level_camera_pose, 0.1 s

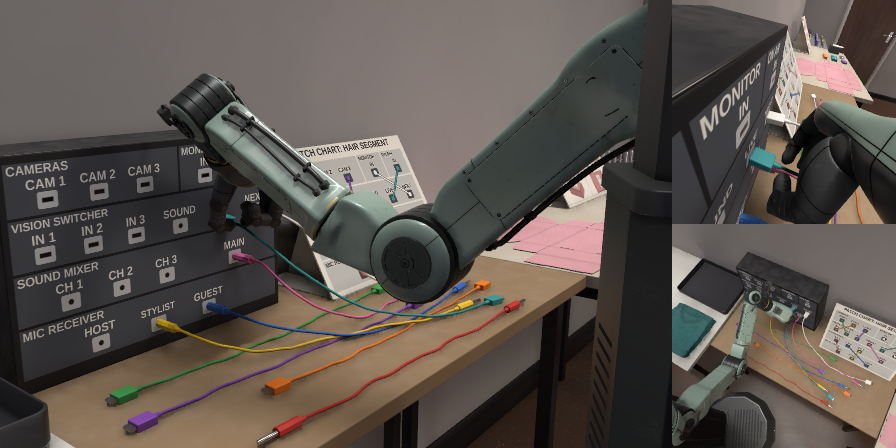R -154 256 1080, -26 92 30, 71 -2 70, 6, tips 22 37 128, 24 71 130, 8 52 90, -13 48 79. Base. Camera 1205, 0 22 98, 100 0 0
R461564520474592530571498570006t500500500i500500500m500500500r500500500 B500500500

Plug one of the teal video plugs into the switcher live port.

R462564520474592530572498570004i500495500
